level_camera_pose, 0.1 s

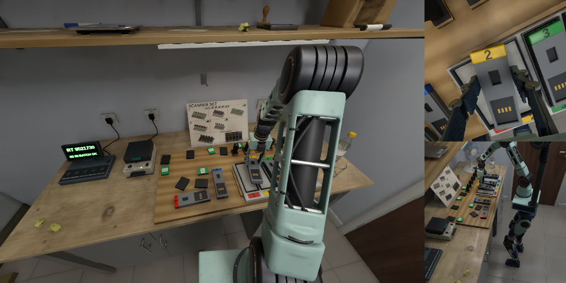R 223 596 502, 0 100 1, 100 0 0, 57. Base. Camera 703, 0 67 75, 100 0 0
R556649375500600501600500500057 B500500500

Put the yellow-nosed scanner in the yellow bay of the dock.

R563650373500600500598500518046
